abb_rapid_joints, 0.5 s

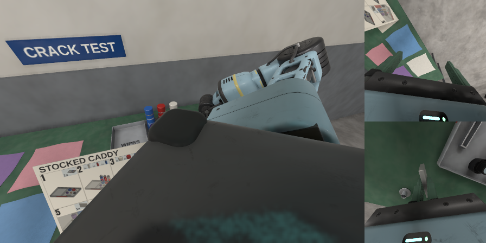R joints 57 111 -88 124 -100 51 -63, 178 -539 116, 1 -1 -100, 98 -19 1, 10. L joints 114 35 -76 69 94 -116 37, 525 273 465, 0 0 -100, 0 100 0, 110. Torso joints 513. Base. Head -63 41. Camera 56 -75 646, 34 -67 -66, -89 -45 0
T_ROB_R: MoveAbsJ [57.2,111.4,-87.6,123.6,-99.6,51.3,-63.1], vmax, fine, tool0;
T_ROB_R: g_MoveTo 10.4;
T_ROB_L: MoveAbsJ [113.9,34.5,-76.1,69.3,94.3,-115.6,37.2], vmax, fine, tool0;
T_ROB_L: g_MoveTo 110.0;
Set_torso [513.2];
Set_base [0.0,0.0,0.0];
Set_head [-63.0,41.4];

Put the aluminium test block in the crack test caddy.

T_ROB_R: MoveAbsJ [60.7,99.8,-81.4,116.7,-98.5,61.2,-38.4], vmax, fine, tool0;
T_ROB_R: g_MoveTo 0.0;
T_ROB_L: MoveAbsJ [113.8,34.5,-76.1,69.2,94.3,-115.5,37.2], vmax, fine, tool0;
Set_head [-62.8,41.4];
